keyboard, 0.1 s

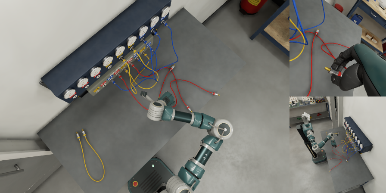R 101 1131 241, -7 99 7, 73 1 68, 10, tips 13 31 124, 24 56 125, 6 57 125, -10 43 56, -22 42 51. Base. Camera 1322, 0 97 22, 100 0 0

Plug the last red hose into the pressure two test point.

> x10 B 0 28 0.0
